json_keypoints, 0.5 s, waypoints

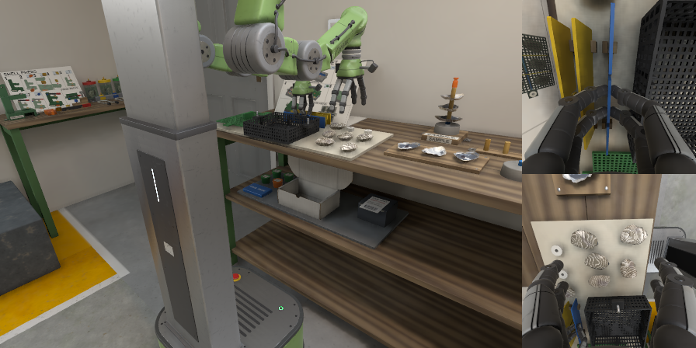R 475 -177 951, 0 0 -100, -100 0 0, 126, tips 18 -74 147, 18 74 147, -18 74 147, -18 -74 147. L 599 109 856, 0 0 -100, -100 -1 0, 0, tips 18 7 146, 18 -7 147, -18 -7 146, -18 6 146. Base. Camera -502 -716 1180, 65 65 -40, 69 -72 -6
{"right": {"points": [475.2, -177.1, 1070.6, 548.2, -176.6, 950.5, 402.1, -176.7, 950.6], "thumb": [18.4, -73.8, 146.7], "index": [18.4, 73.7, 146.7], "middle": [-18.4, 73.7, 146.7], "ring": [-18.4, -73.7, 146.7]}, "left": {"points": [599.1, 109.2, 975.7, 589.2, 108.6, 855.7, 609.2, 108.8, 855.7], "thumb": [18.3, 6.6, 146.1], "index": [18.4, -6.7, 146.6], "middle": [-18.4, -7.1, 145.9], "ring": [-18.4, 6.4, 145.9]}, "base": [0.0, 0.0, 0.000]}

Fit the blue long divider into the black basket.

{"right": {"points": [474.9, -177.1, 1070.6, 548.0, -176.7, 950.7, 401.9, -176.8, 950.6]}, "left": {"points": [598.7, 109.3, 1009.8, 588.9, 108.7, 889.7, 608.9, 108.9, 889.8], "thumb": [18.3, -21.7, 127.6], "index": [18.4, 33.6, 116.1], "middle": [-18.4, 30.1, 117.8], "ring": [-18.4, -31.0, 117.9]}, "base": [-0.1, 0.0, 0.000]}
